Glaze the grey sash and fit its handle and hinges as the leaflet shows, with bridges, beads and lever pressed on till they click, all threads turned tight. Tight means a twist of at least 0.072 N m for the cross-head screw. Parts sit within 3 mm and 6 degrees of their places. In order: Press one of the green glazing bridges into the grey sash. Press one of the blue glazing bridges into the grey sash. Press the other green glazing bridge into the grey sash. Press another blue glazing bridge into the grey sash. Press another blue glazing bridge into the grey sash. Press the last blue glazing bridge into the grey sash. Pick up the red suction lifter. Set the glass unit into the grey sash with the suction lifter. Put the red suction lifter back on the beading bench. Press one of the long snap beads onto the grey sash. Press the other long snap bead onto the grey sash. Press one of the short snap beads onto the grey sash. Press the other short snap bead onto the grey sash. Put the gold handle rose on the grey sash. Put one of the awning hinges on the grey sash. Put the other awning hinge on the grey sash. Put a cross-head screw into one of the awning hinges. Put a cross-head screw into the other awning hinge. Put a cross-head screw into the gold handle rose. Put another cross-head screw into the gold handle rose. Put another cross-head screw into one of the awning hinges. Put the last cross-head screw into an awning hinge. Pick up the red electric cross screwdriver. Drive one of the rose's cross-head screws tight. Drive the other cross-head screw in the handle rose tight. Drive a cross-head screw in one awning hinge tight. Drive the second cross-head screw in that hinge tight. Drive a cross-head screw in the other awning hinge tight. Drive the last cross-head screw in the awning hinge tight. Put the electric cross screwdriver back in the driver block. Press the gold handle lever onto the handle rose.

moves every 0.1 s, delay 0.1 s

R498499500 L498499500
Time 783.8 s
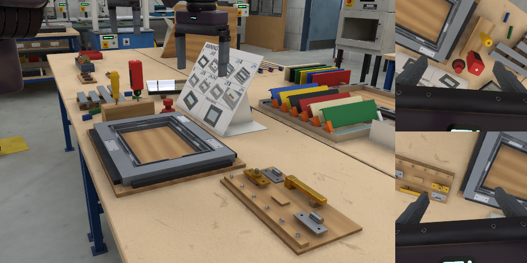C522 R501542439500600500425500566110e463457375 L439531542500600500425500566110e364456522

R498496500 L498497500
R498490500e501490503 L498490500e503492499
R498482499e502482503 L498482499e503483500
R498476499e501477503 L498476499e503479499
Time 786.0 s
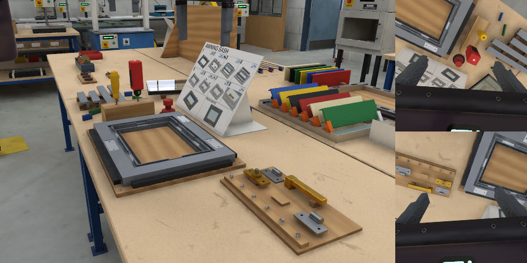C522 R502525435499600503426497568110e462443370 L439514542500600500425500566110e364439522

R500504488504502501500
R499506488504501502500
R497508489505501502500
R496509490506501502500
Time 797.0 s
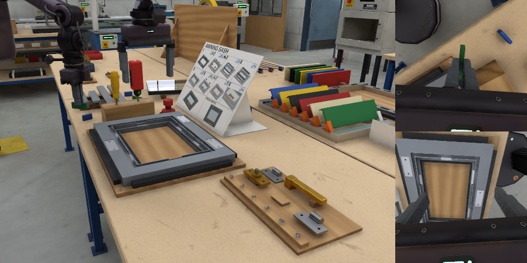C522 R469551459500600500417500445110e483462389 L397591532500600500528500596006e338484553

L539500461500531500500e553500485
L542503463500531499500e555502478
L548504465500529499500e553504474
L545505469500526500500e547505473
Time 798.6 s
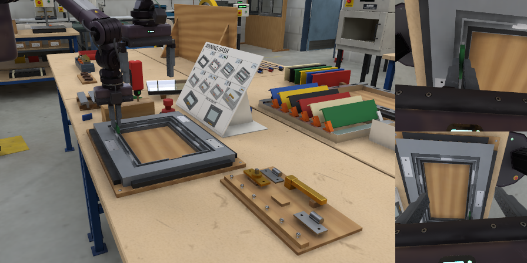C522 R469551459500600500417500445110e483462389 L434600504498600504590500543006e382489532

L499503499
L499501498
L499500498499500499500
L499501499496500498500
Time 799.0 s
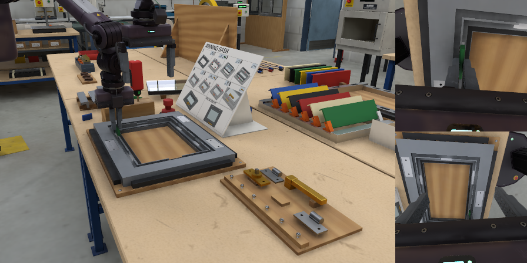C522 R469551459500600500417500445110e483462389 L434601503496600507590500543006e384490530

L499504500494500497500
L498507500495500498500
L498507500
L499505500
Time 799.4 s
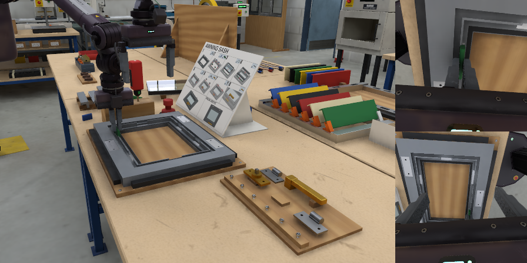C522 R469551459500600500417500445110e483462389 L434603503499600500590500543006e381492533

L498504500
L498505500500500499500
L498507500
L498509500
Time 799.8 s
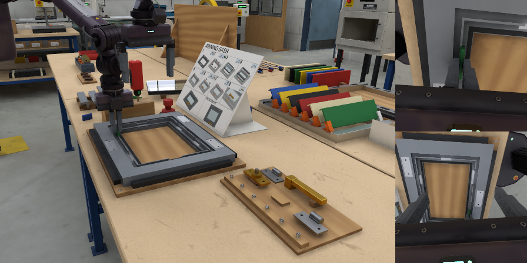C522 R469550459500600500417500445110e483462389 L434604503500600500590500543006e381492534

L499510500
hold
L499508500
L499505500
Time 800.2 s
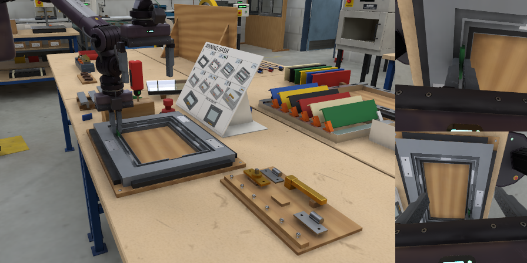C522 R468550459500600500417500445110e483462389 L434604503500600500590500543006e381493533

L499502500
L499499500
L499498500
hold
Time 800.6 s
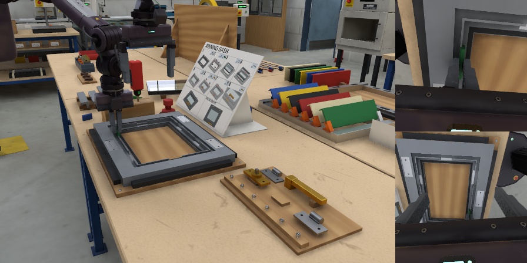C522 R469551459500600500417500445110e483463389 L434604503500600500590500543006e381493534

hold
hold
hold
L499498500501500500520
hold
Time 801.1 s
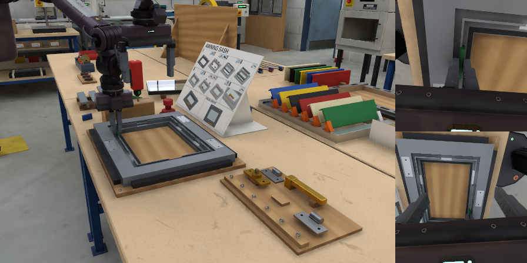C522 R469550459500600500417500445110e483462389 L434604503500600500590500543006e381493534

hold
L499498500500500500500
hold
hold
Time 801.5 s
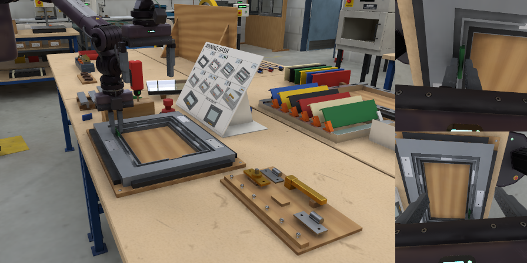C522 R469551459500600500417500445110e483462389 L434604503500600500590500543019e381493534

hold
hold
L498493500
Re500499502 L498481500e499486501
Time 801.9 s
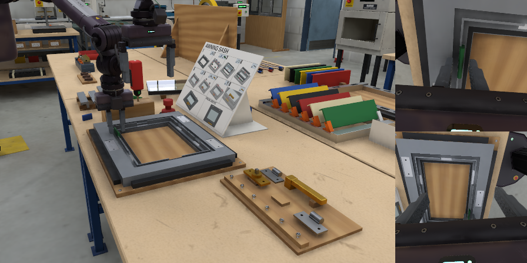C522 R469551459500600500417500445110e483462389 L434604503500600500590500543026e381492534

L496474503500503500500
L493475507500508500500
L485481517500513500500
L475488530500517500500
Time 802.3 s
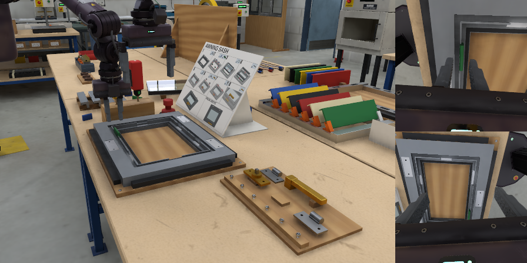C522 R469551459500600500417500445110e483462389 L432594506500600500594500535026e378485536

L466493538500521500500
L460495539499524500500e465482518
L454497537499525500500e459485518
L450498534500525500500e449501521
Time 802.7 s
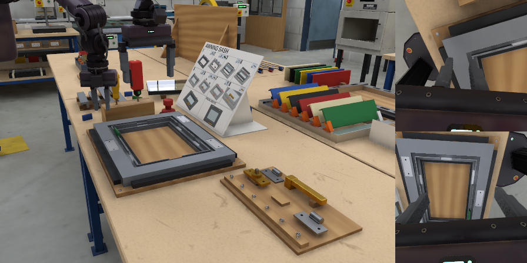C522 R469551459500600500417500445110e483462389 L417591522500600500600500502026e364477544

L451500535500526500500e440514521
L455501538500528500500e438520516
L463503545500527500500e450521508
L477505553500524500500e469511503
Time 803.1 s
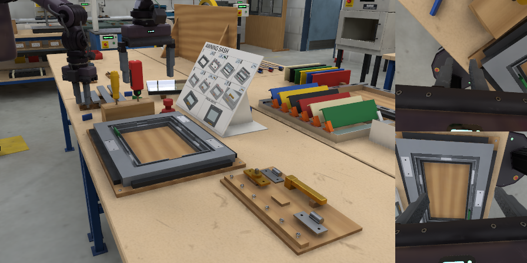C522 R469550459500600500417500445110e483462389 L396591539500600499593499462026e338481553

L489507550500521500500
L497507539501519500500
L500514524501515501500
L500524510500511500500e508519501
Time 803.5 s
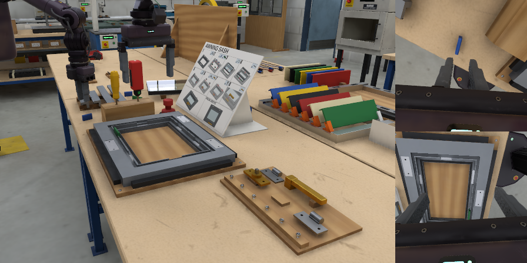C522 R469551459500600500417500445110e483462389 L392595559500600499577500436026e329483553

L499528502500507500500
L498524500501503500500
L500515499
L499507499
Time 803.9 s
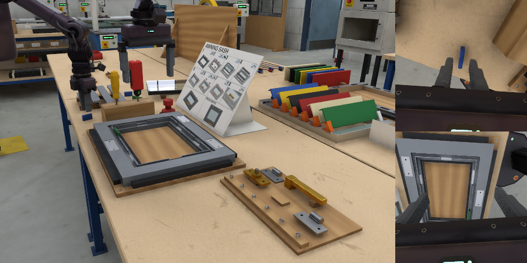C522 R469550459500600500417500445110e483462389 L392606560499600499571500429026e333490553

hold
L499499499
hold
L499501499500501499500
L499505498500503499500
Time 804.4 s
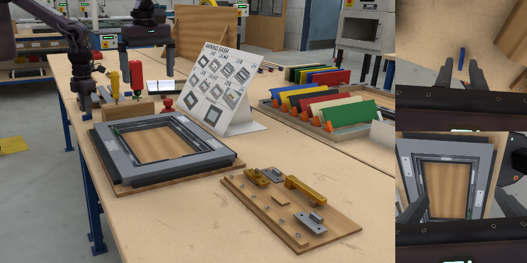C522 R469551459500600500417500445110e483462389 L392607560500600500571500429026e333491553

L499508497500504500500
L500508498
L499505499e502509500
L499502500e498506499
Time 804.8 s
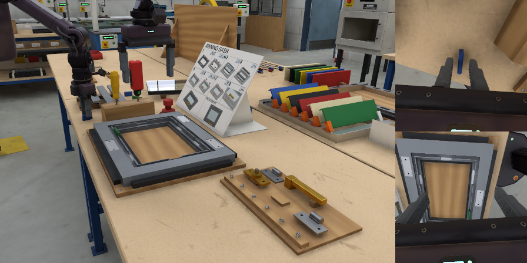C522 R469551459500600500417500445110e483462389 L392610560500600500568500426026e334493553

Le500502499
hold
hold
hold
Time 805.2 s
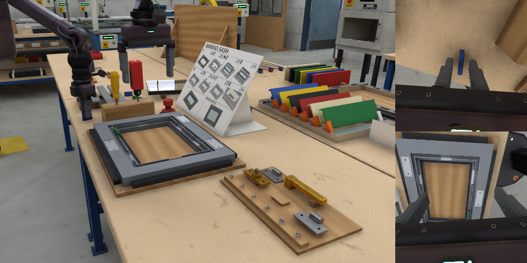C522 R469551459500600500417500445110e483462389 L392611560500600500568500426026e333495553

L499499499500500500474
L499499499
hold
hold
hold
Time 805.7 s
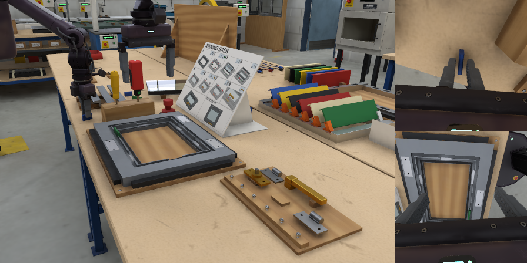C522 R469551459500600500417500445110e483462389 L392611560500600500568500426011e333495553

hold
L499498499
L499489499
L499477499
L499466499500501500500
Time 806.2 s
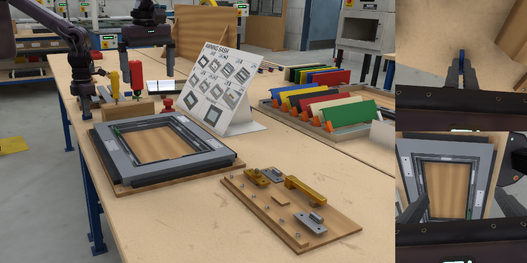C522 R469551459500600500417500445110e483462389 L392609560500600500568500426006e333494553

L499459499500503500500
L500454497500505500500
L503453491500505500500
L508462479500505501500
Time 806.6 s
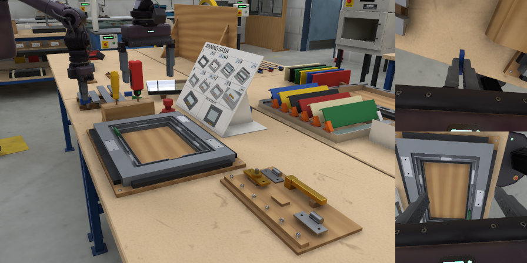C522 R469551459500600500417500445110e483462389 L392591559501600500564499423006e327485553

L516473468500505501500e517486499
L527485461500505501500e531490499
L537492462500505500500
L547497472500505500500
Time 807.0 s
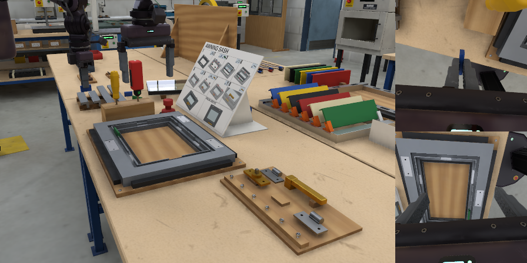C522 R469550459500600500417500445110e483462389 L400579547500600500558500419006e332479553

L554499483500506500500
L557499489500506500500
L557500490500506499500
L554501487500505499500
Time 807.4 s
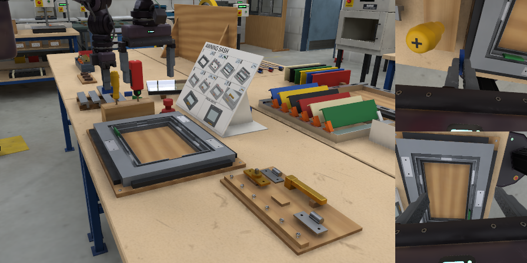C522 R469551459500600500417500445110e483461389 L423578538499600500551501414006e356480548

L549504483500504499500
L540512482500504499500
L530521484500504499500
L517531491
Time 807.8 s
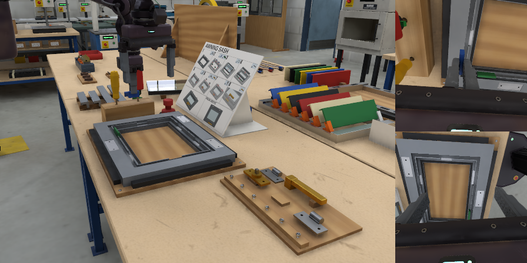C522 R469551459500600500417500445110e483462389 L446581531499600500545500411006e377484537

L505537497
L499532500
L497521501
L498510500
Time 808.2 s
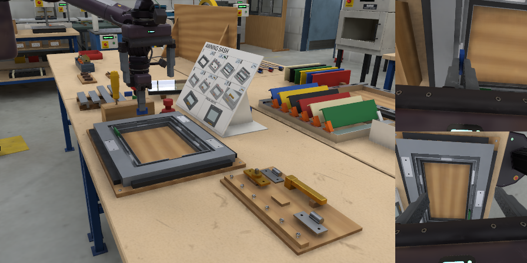C522 R469551459500600500417500445110e483461389 L451595529500600500543500410006e383493531

hold
L498499500
hold
hold
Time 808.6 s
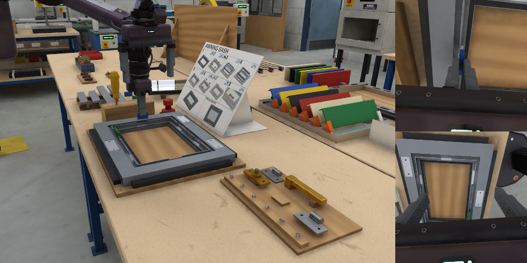C522 R469551459500600500417500445110e483462389 L451598529500600500543500410006e384495531

hold
L497499500
L497499500
hold
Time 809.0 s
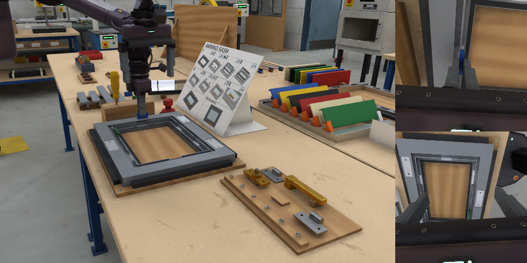C522 R469551459500600500417500445110e483461389 L451598529500600500543500410006e383495531

hold
L497503500503500495500e495497506
L497507500505500491500
L497506499504500492500
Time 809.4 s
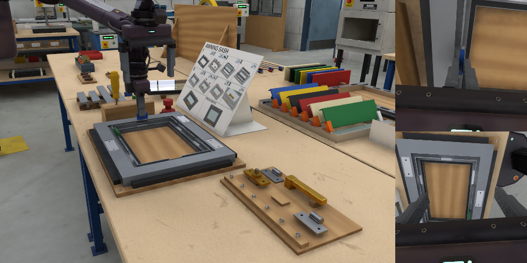C522 R469551459500600500417500445110e483461389 L450599529505600503543501410006e382494532

L498504499
L497502499500500499500
L497501498
L498501499498500504500
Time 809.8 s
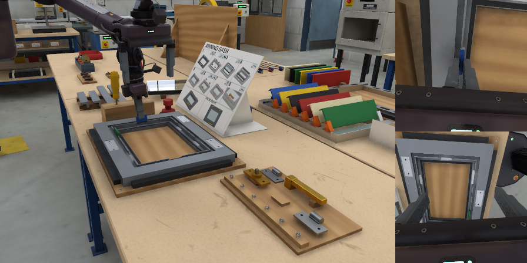C522 R469551459500600500417500445110e483461389 L450601529510599505543500410006e379495535

L498503500496500508500
L499506500497500507500
L499507500498500505500
L499505500
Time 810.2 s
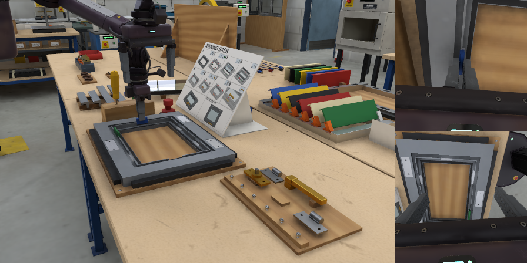C522 R469551459500600500417500445110e483461389 L450603529501600501543500410006e383497531

L498504500
L498505500
L498507500
L498509500
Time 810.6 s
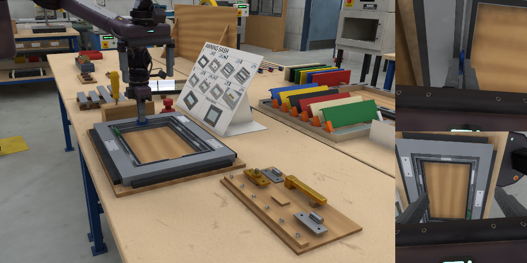C522 R469550459500600500417500445110e483461389 L450604529500600500543500410006e385498529

L498510500
L498510500
hold
L498507500
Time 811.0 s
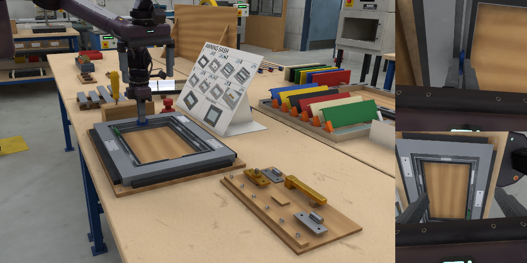C522 R469550458500600500417500445110e483461389 L450605529500600501543501410006e386499528

L498504500
L498501500
L498499500
L498498500
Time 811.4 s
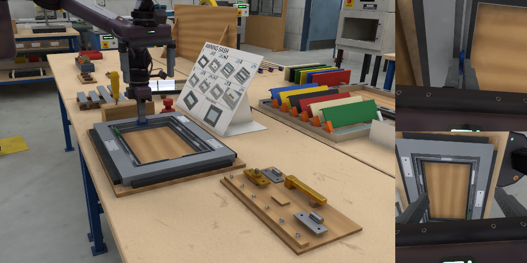C522 R469551459500600500417500445110e483461389 L450604529500600500543500410006e385498528

hold
hold
L498498500500500500520
hold
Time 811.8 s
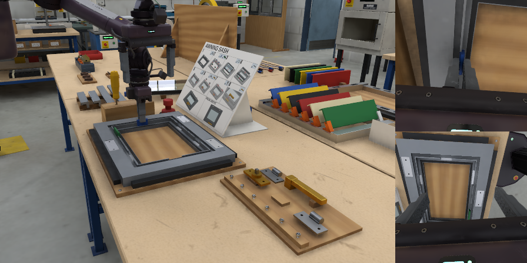C522 R469551459500600500417500445110e483461389 L450604529500600500543501410006e385498529

hold
hold
hold
hold
L498493500
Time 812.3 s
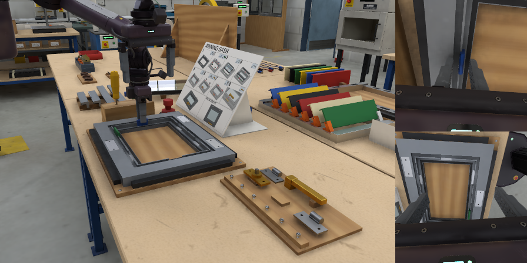C522 R469551459500600500417500445110e483461389 L450604529500600500543501410026e385498529

L498481500
L494474499500497500500
L488474497500492499500
L477481496500486500500
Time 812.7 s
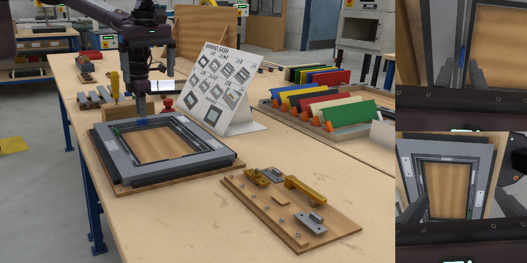C522 R469551459500600500417500445110e483461389 L450597529500600501545501411026e383494531

L466490495500480500500
L454496492500476500500
L443496490499474500500
L438495491499474500500
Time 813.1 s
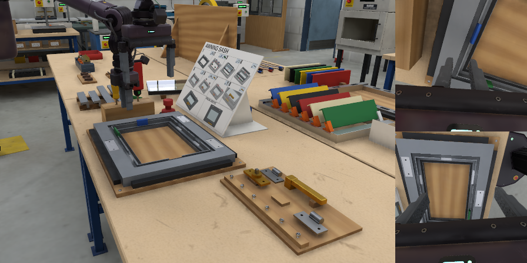C522 R469551459500600500417500445110e483461389 L436592527500600501568501427026e370491542

L436496494500475500500
L436497499500475500500e448499516
L437497505499475500500
L440497511499473501500
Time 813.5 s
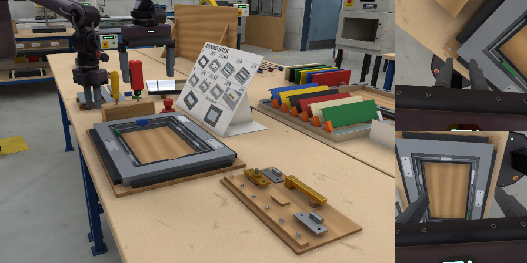C522 R469551459500600500417500445110e483462389 L408590524501600501591500459026e346492552

L445498515499470501500
L449498520500468500500
L449499525500469500500
L447499527500470501500
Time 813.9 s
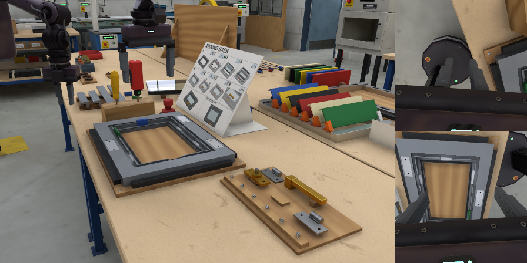C522 R469551459500600500417500445110e483462389 L383589531501600500600499504026e318492552

L445498529500471501500
L447498528500471500500
L452499526500469500500
L456499524500468500500
